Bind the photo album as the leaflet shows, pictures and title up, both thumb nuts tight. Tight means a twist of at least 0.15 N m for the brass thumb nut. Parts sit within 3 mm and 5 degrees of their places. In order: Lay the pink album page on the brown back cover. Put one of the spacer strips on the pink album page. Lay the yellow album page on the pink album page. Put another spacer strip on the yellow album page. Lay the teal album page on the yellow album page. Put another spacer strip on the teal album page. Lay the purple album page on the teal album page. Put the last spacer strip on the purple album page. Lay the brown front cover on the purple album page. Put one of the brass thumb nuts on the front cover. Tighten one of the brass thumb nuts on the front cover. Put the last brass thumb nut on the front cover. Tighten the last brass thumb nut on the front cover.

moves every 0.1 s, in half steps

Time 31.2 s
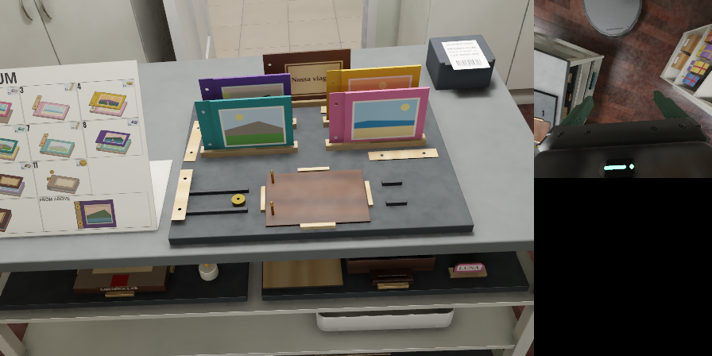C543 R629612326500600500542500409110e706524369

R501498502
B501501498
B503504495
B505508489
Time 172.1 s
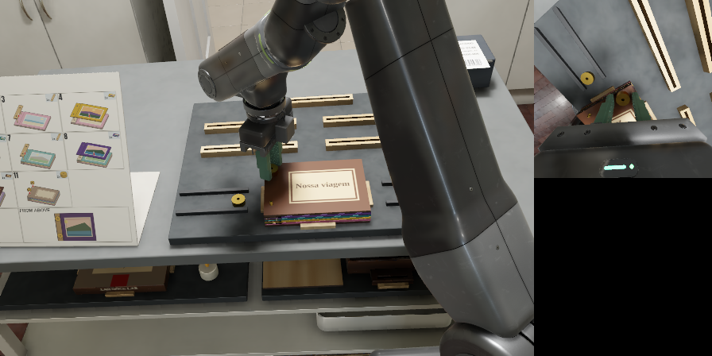C543 R486665425500600500536500593032e513541364

R502500499500392500500
R502498499500392500500
R502498499500392500500
R503498497500392500500
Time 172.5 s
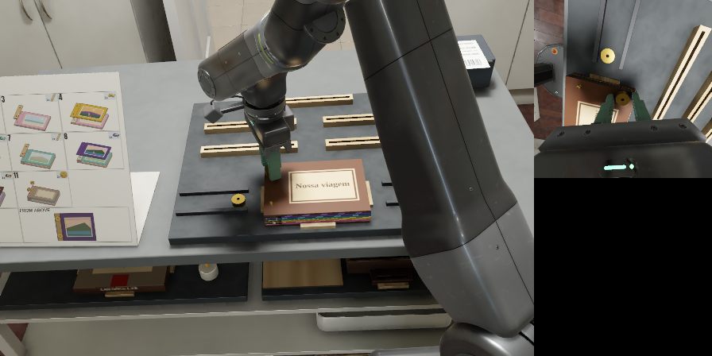C543 R486665425500600500458500591032e513541364

R503498497502392499500
R502498499502392499500
R500498497500392500500
R502498499500392500500
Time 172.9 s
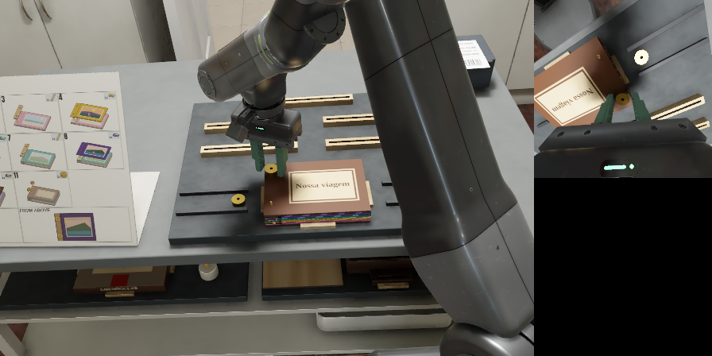C543 R486665425500600501405500532032e513541364

R503498497500390500500
R503498497499390498500
R502498499499392498500
R502500499500392500500
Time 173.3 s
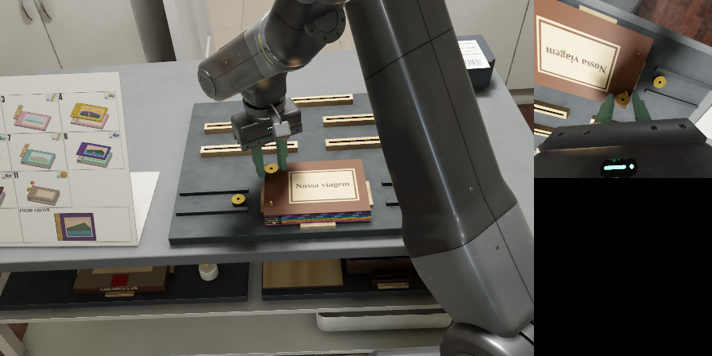C543 R486665425500600500412500453032e513541364

R502500499500392500500
R503498497502392499500
R502498499502392499500
R502498499500392500500
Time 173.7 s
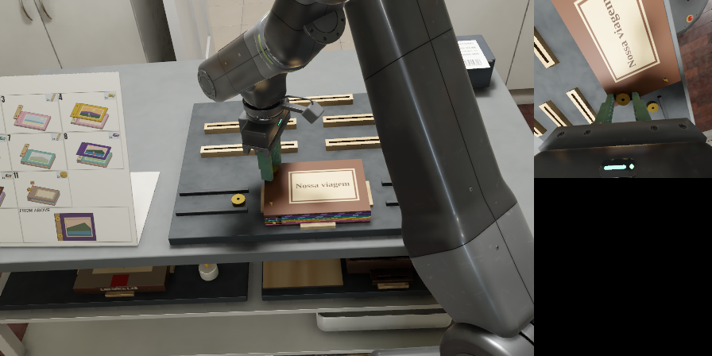C543 R486665425500600501474501404032e513541364

R502498499500398500468
R503498497500436500500
hold
hold
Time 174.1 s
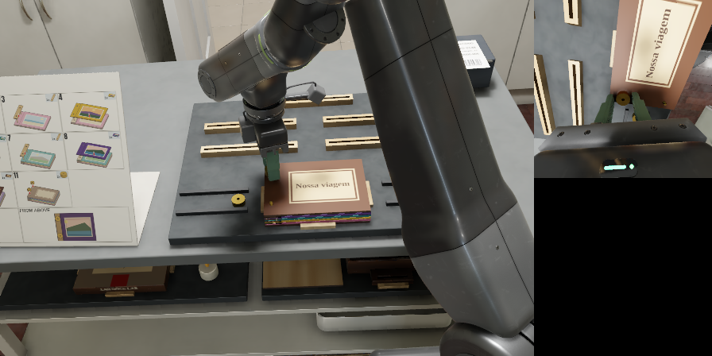C543 R486665425500600500522500402032e513541364

R502498499500500500500
hold
R502498499501508502500
R502498499501548502500
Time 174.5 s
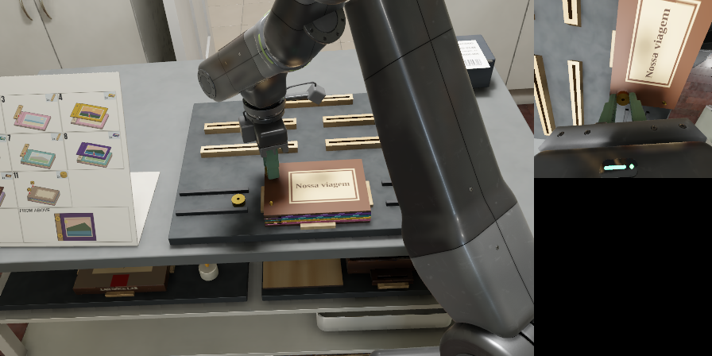C543 R486665425500600500520500402022e513541364

R502498499500592500500
R502498499500612500500
R502498499501616502500
R502498499501616502500
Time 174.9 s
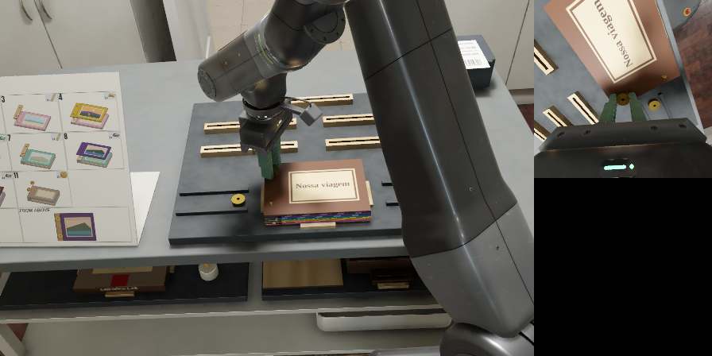C543 R486665425500600501447501415022e513541364

R502498499501616502500
R502498499500616500500
R502498499500618500500
R502498499501618502500
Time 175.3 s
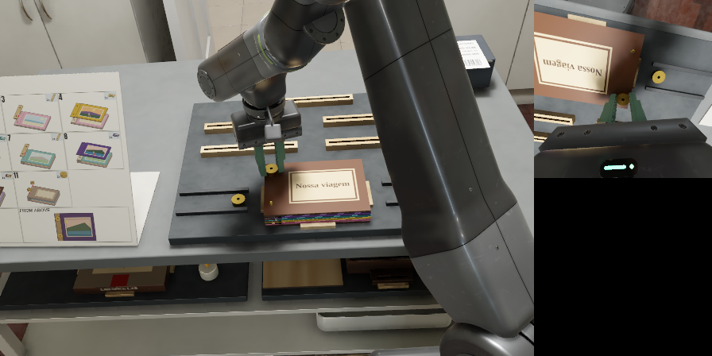C543 R486665425501600500401501487022e513542364

R502498499501616502500
R502498499501616502500
R502498499501612502500
R502498499501586502500
